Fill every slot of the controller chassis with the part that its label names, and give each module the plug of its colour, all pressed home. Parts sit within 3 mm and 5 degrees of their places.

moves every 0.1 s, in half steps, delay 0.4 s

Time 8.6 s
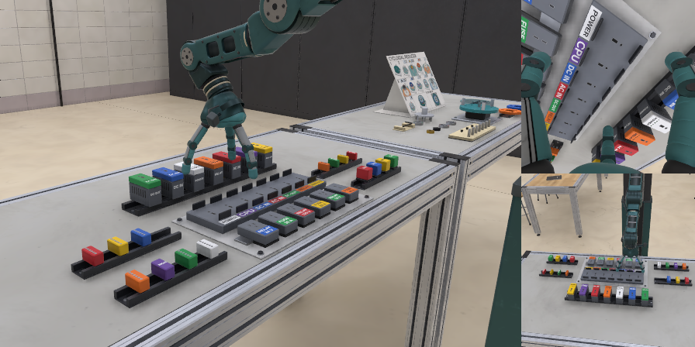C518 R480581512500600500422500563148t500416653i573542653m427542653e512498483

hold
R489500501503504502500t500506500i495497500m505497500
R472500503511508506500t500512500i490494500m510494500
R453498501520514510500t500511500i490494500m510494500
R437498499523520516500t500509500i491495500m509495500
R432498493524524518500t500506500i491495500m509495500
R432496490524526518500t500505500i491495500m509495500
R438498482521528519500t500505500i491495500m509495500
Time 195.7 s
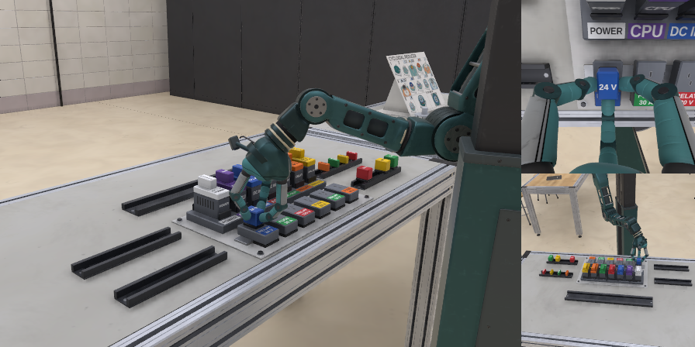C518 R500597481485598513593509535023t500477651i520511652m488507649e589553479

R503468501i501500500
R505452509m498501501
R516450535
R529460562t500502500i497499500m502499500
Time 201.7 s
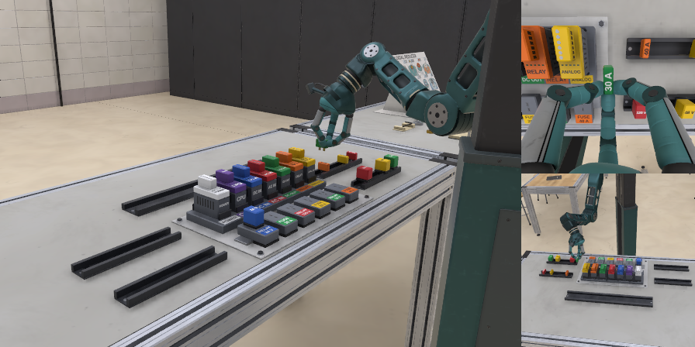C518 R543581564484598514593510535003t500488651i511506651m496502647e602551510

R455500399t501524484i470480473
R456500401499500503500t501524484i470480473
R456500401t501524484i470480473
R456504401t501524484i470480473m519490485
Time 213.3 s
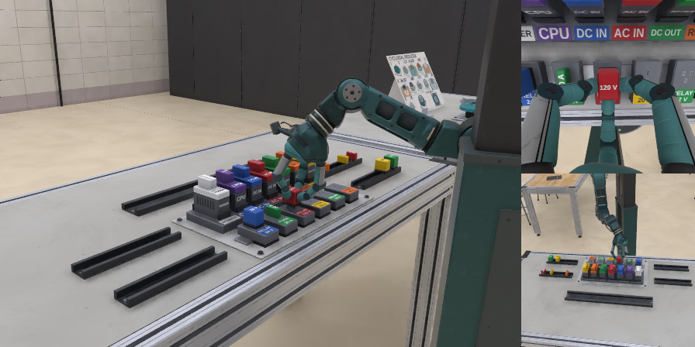C518 R520595505484597516593510534019t500480651i518510651m489506649e606558483

Rt501536474i458472455
R499512503t501536475i458472455m528484478
R498518504498500497500t501535476i459472456
R496526505495498496500t501535475i459472456m528485478
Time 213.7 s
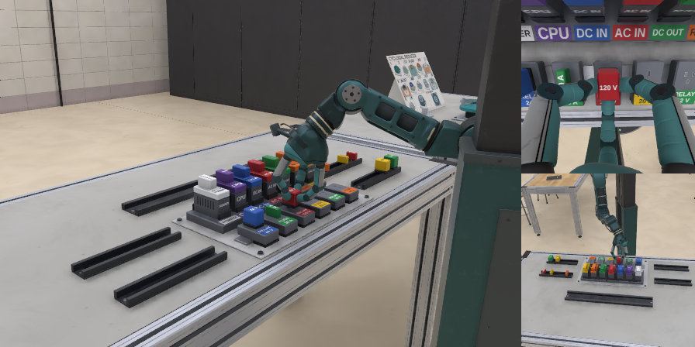C518 R520595505484598515593510534018t500480650i518510651m490506648e606558483

R496530505t501535476i459472457m527485479
R496532505t500534477i458476462m533481467
R496534505
hold
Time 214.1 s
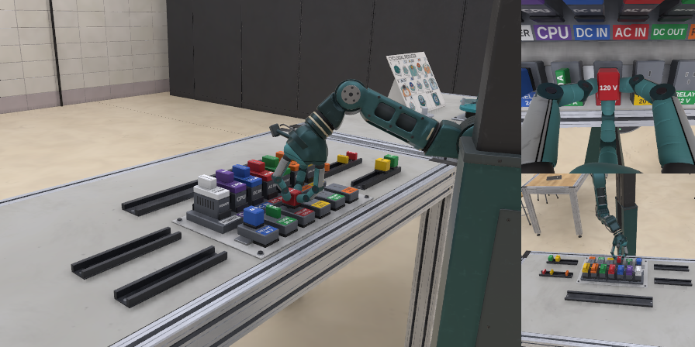C518 R520596505485598514593510535018t500480650i518510650m490506648e605558484

hold
R496516505t500519491i475486485m519489487
R497508502t500501500i499500500m501500500
R498504501t500499500i500500501m499500500
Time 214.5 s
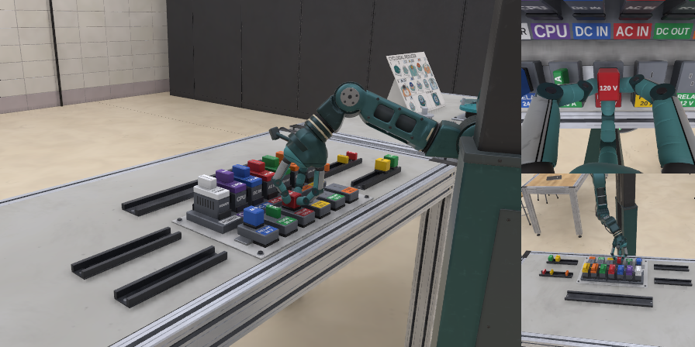C518 R520597505485598514593510535018t500480650i518510650m490506647e605558484

R498502501t500499500i501500500m499501500
R498500501t500499500m499501500
R500498500t500498499i501500499m498501500
R500496500t500491500i506503500m488507502
R500494500t500488501i508504500m486508503
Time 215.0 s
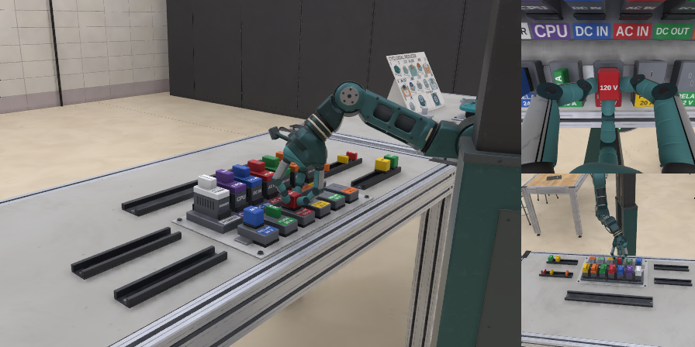C518 R520597505485598513593509535022t500478651i520512651m489507648e606558483

R500492500t500493502i506504501m488507503
R502486499
R503470501t500501501i501500501m497502502
R504458507
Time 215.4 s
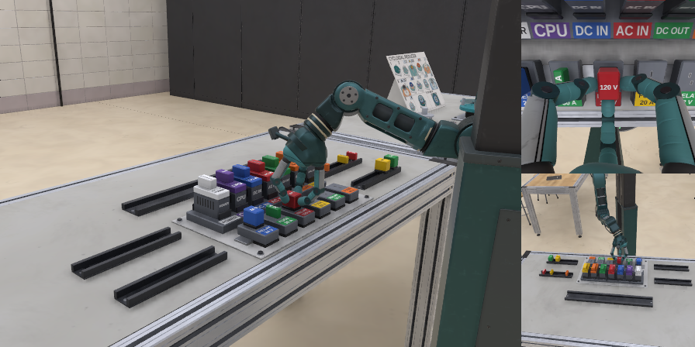C518 R520597505486598513593509535029t500475650i522513651m485509649e605558484

R512460528
R522470550t500502500i498499500m502499500
R534486575501500502500t500508500i493496500m507496500
R542496593t500509500i492496500m507496500
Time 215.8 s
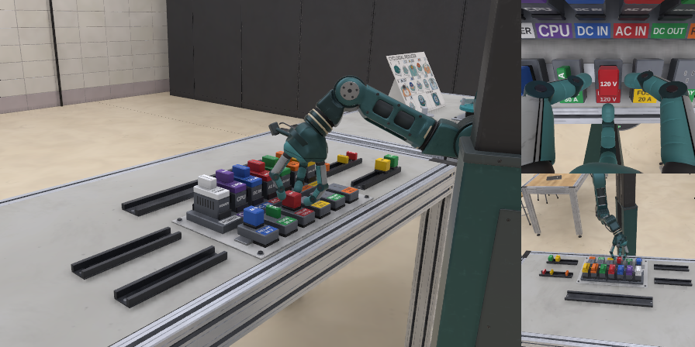C518 R520592505486598513593509535048t500468652i528516652m473516652e604558484

R546502600t500510497i487492495m514492495
R546500600t500501500i499499500m502499500
R545500601503500501500t500501500i499499500m501499500
R545500601t500514494i483490491m516491491
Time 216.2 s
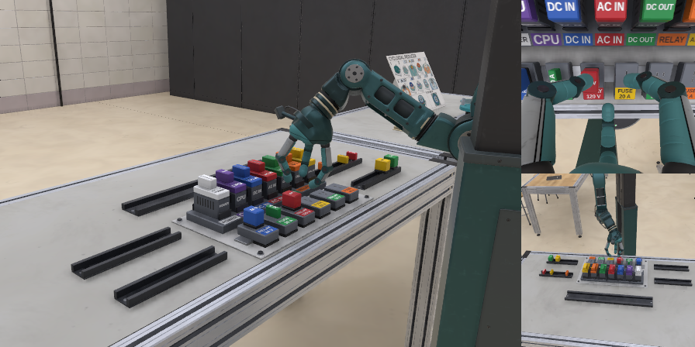C518 R525587517485598514593510535039t500473652i524514653m476514653e605557488

R545500598501500502500t500500501i500500501m500500501
R546500600501500502500t500503499i496497498m505497498
R545500601t500513494i485491491m516491491
R545500601503500501500t500498502i505503503m495503503
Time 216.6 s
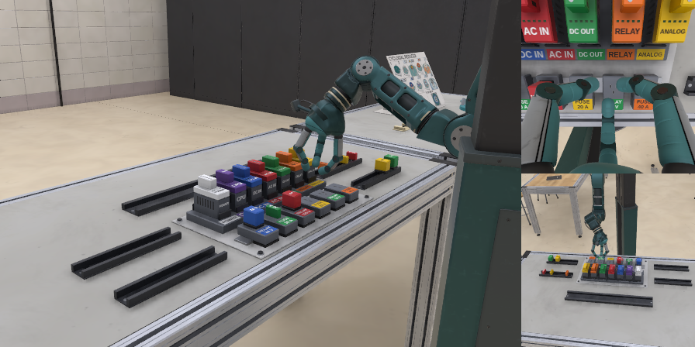C518 R534587535484598514593510535027t500477652i519511651m482511652e605557493

R544500599
R545500598502500503500
R546500600t500496501
R546502600
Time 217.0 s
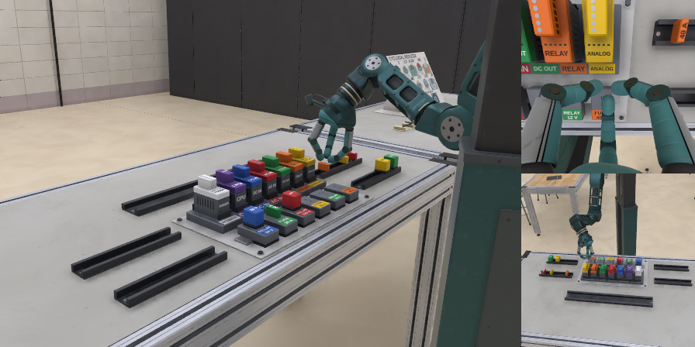C518 R543587556483597514593511535004t500487648i508505647m492504647e605554503

R545506601503500501500
R544510599
R542520593
R539530584
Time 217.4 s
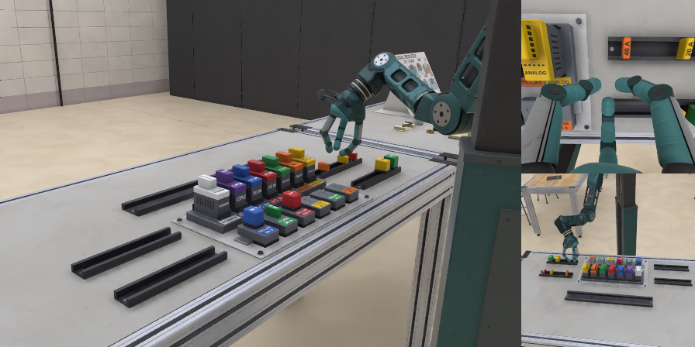C518 R553587577481597515593513536023t500480652i517510652m483510652e606549516

R527538558
R515536530
R505524509
hold
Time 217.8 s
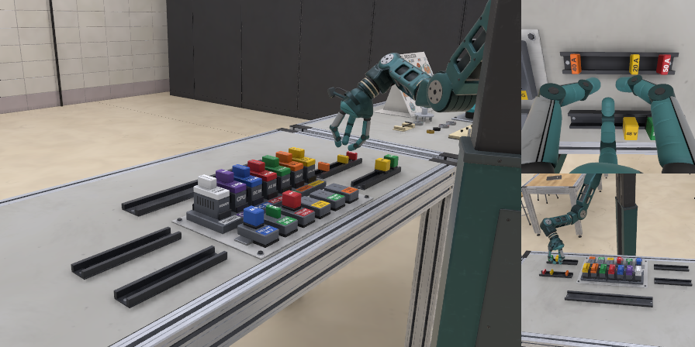C518 R562589598480597516592513536024t500480652i518510652m483510653e607539531

R499502498
hold
hold
R498516501501502502500
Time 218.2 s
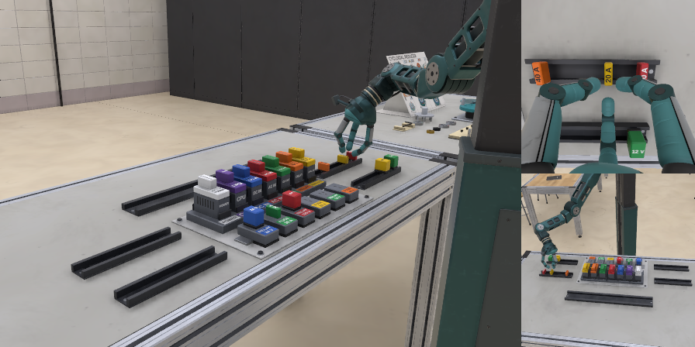C518 R566596606480597516592513536024t500480652i518510652m483510653e608532540

R498532501t500502500i498499500m503499500
R500534500t500504500i496498500m504497500
R501526502t500504500i496497500m505497500
R501516502t500504500i495497500m505497500
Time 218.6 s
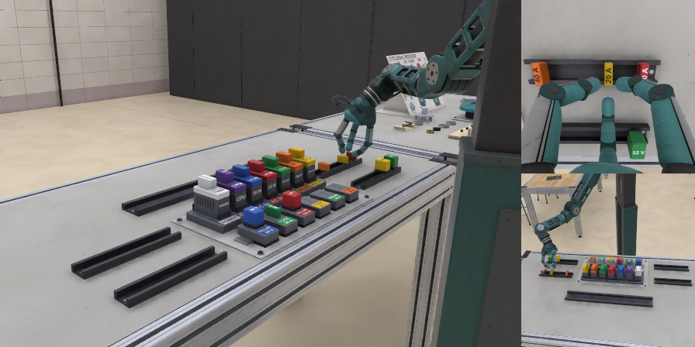C518 R566596606480597516592513536024t500480652i518510652m483510653e608532540

R500508500t500504500i495497500m504498500
R500502500t500504500
Rt500513493i482490489m517490489
Rt500525483i468482472m531482473
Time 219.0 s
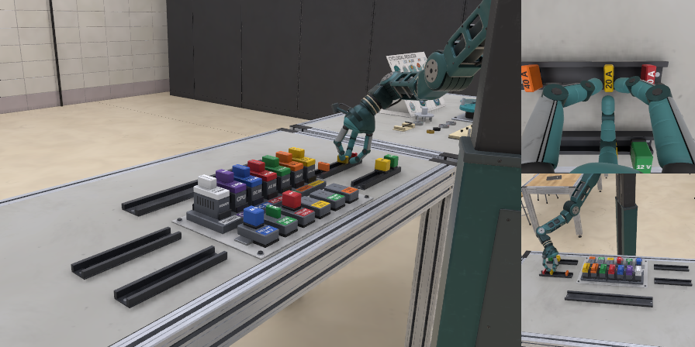C518 R565602606480596517593513535017t500483652i515509653m486508653e608530541

Rt500527481i466480469m529483473
Rt500523485i471483476m521488482
Rt500518490i477486483m515491489
R500496500t500519489i475485481m517490487
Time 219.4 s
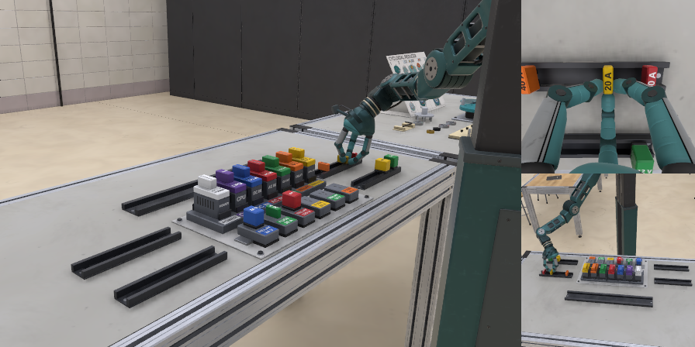C518 R566603606480596517593513535005t500487652i511507653m495503650e607530542

R498480497
R495462487
R485460458i475485481m516490488
R475466429t500522487i472483477m519489485
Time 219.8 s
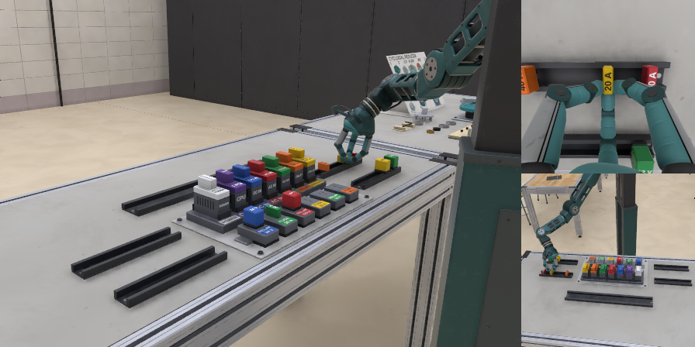C518 R566603606480596517593513535004t500487651i511506652m495503649e607530542

R466476409t500524484i469481473m522487481
R462482399501500502500t500527482i467479469m525485478
R459492394i467479469
R461496393i467479469
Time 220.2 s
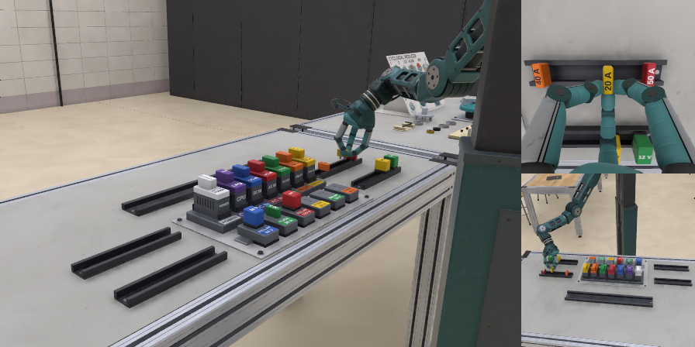C518 R564597603480596517593513535004t500487651i511506652m495503649e608536536

R459498394i467479469
R459498394501500502500i467479469m524486479
R459498394t501523485i471481475m520488484
R459498394t501519488i476483480m515491489
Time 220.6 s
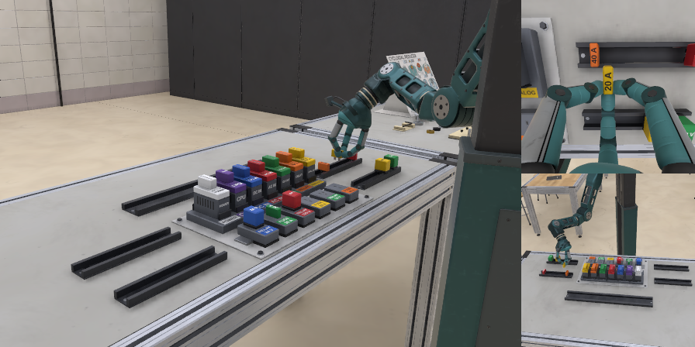C518 R557593583479596518593513535003t500487651i511506652m496502649e608549517

R459500394i476483480
R459500394i475483480
R459500394501500502500t501520488i475482479m516490488
R460500396t501521488i474482478
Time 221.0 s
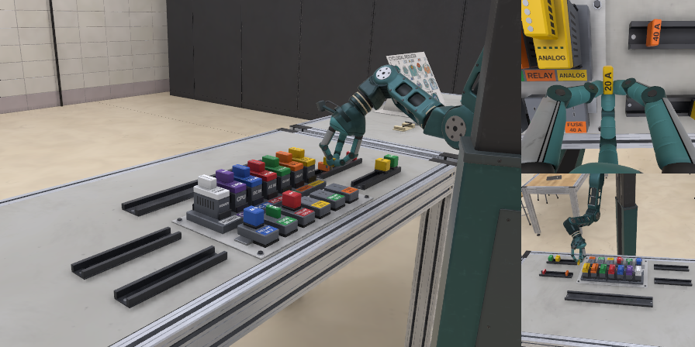C518 R548593561479596519593513535003t500487651i511506652m496503649e609555501

R461502398t501521488i475482478
R464504403499498503500t501521487i475481478
R472510424t501521487i475481478
R484516452t501521487i475481478
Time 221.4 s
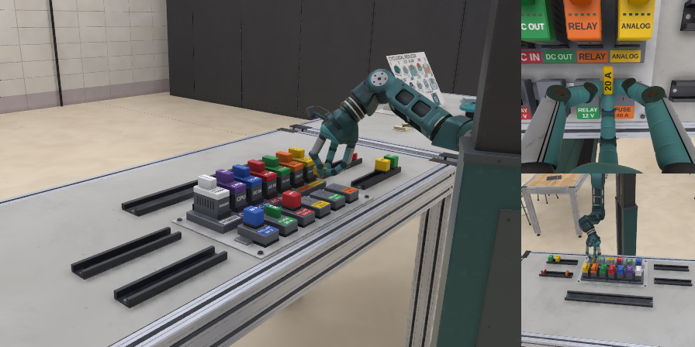C518 R540593539479596519593513535004t500487651i511506652m495503649e612558488

R491514477t501521487i475481478
Rt501521487i475481478
Rt501521488i475481478
Rt501521487i475480478m516490489
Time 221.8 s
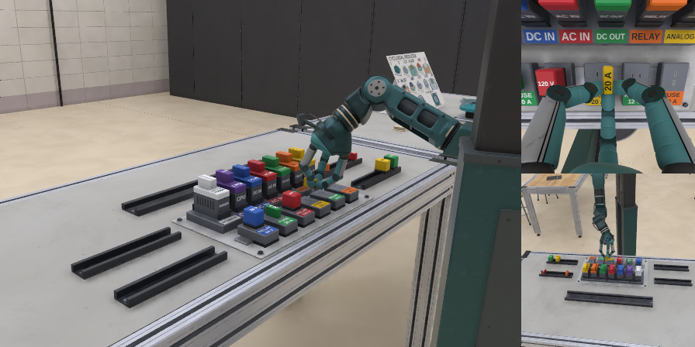C518 R533594519478596519592514536004t500487651i511506652m495503649e616559482

Rt501521487i475480478m515491489
R500504500499500498500t501521487i475480478m515491489
R499510503497500495500t501521487i475480477m515491489
R499514503499500494500t501521487i475480477
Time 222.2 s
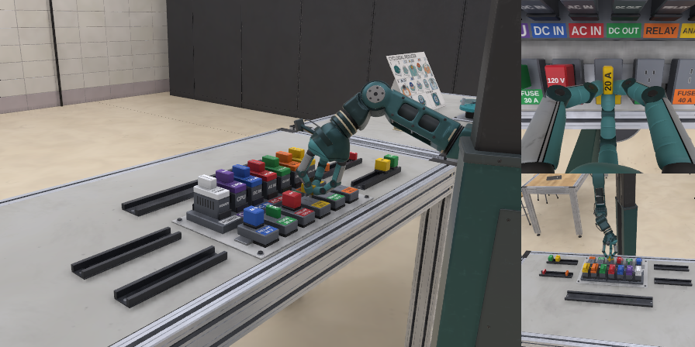C518 R532596516478596519592514536004t500487651i511506652m495503649e617559481

R500514500t501521487i475480477
R500514500t501521487i475480478m515491490
R498514501499500498500t501521487i475480477
R499512503t501524484i471478473m518489486
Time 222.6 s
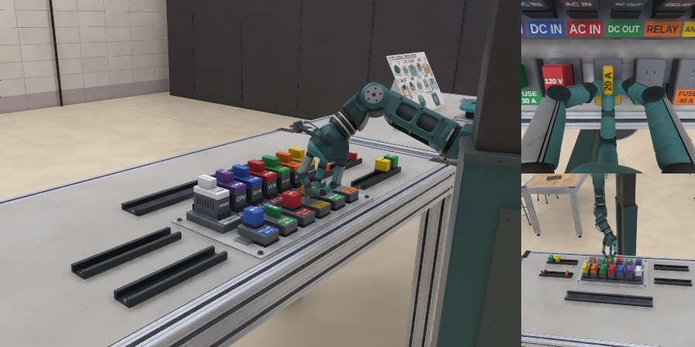C518 R532597516480596518593512536004t500487651i511506652m495503649e616559482

Rt501527481i468477468m522487482
Rt501530478i465475462m526485477
Rt501531477i464475460m527484476
Rt501532476i463474459m528483475
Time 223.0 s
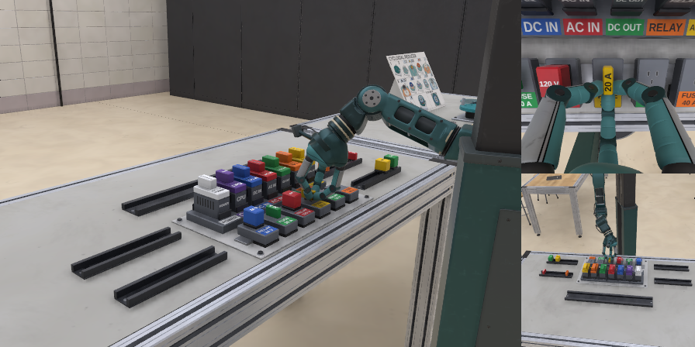C518 R532599516481596518593512536004t500487651i511506651m495503649e615559482

R498514504495500496500t501532475i462474458m528483474
R496520505493500492500t501532476i462474458
R494524506495500491500t501532476i463474458
R494526506t501532476i462474457
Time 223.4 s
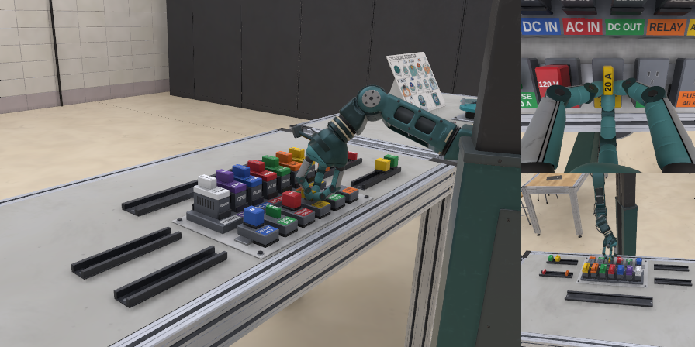C518 R532599516481597518593512536003t500488650i511506651m496502649e615559482

R496526505498500497500i461477460m533481464
Ri461477459m534481463
hold
Rt500533475i460477458m534480462
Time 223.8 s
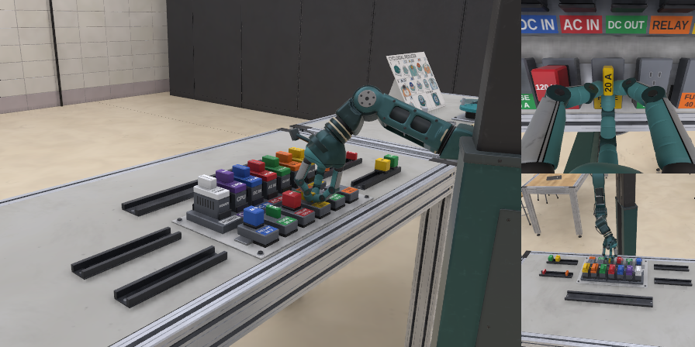C518 R531600516484598515593510535003t500488650i511506651m496502648e613559483

Rt500529479i463479465m531482468
R496518505t500513493i482490489m515491489
R498508504t500499500i499500500m500500501
R498504501t500499500i501500500m499501500
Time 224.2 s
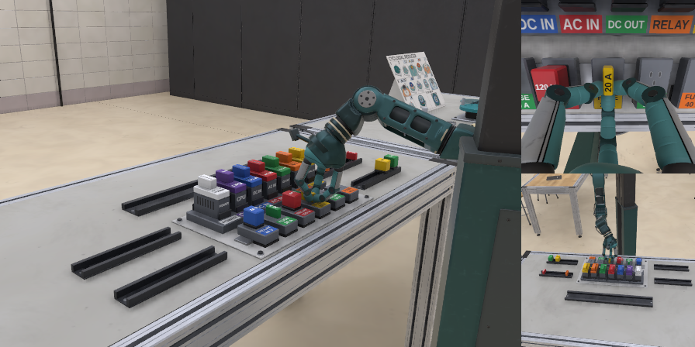C518 R532601516484598515593510535003t500488650i511506651m496502648e613559483

R498502501t500499500i501500500m499501500
R498500501t500499500i501501500m498501500
R500496500t500496500i503502499m496502500
R500496500t500490501i508504500m487508502
R500494500t500490502i508505501m487508503
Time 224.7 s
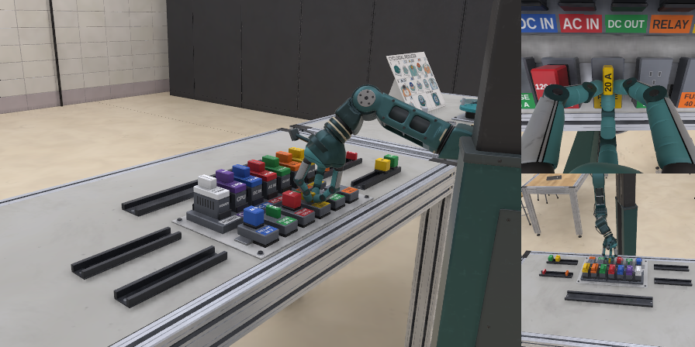C518 R532601516485598515593509535007t500485650i513507652m495503649e613559483

R500492500t500495501i505503501
R502488499m495503502
R504476500t500501500
R507462505
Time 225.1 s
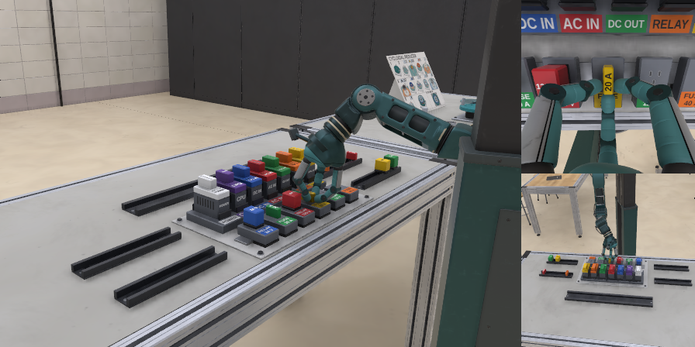C518 R532600516485598514593509535016t500480651i516509651m490506649e613559483

R523458528
R542464552t500498500i502501500m498501500
R558478573m497501500
R566490582
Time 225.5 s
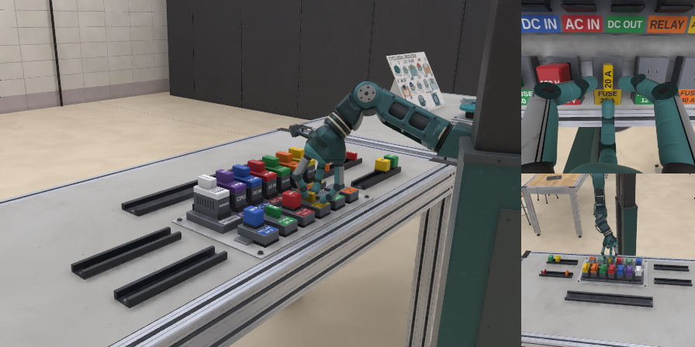C518 R532596516485598514593509535031t500476652i521512652m480512652e612559483

R570496584500500500500
R569500583
R569500583
R570500584
